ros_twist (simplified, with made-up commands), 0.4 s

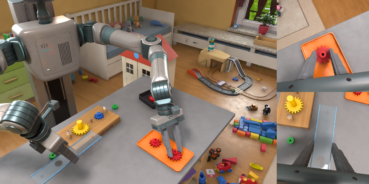R 697 -229 125, -9 38 -92, 98 22 0, 53. L 871 131 32, 42 -6 -91, -13 -99 0, 40. Base. Camera 1262 -381 738, -64 53 -55, 64 77 -1

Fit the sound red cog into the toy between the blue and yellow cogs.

right_twist: {linear: {x: 0.000, y: 0.000, z: 0.000}, angular: {x: 0.00, y: 0.00, z: 0.00}}
right_gripper: {position: 0.049}
left_twist: {linear: {x: 0.001, y: 0.001, z: -0.001}, angular: {x: 0.00, y: 0.00, z: 0.00}}
left_gripper: {position: 0.027}
cmd_vel: {linear: {x: 0.000, y: 0.000}, angular: {z: 0.000}}
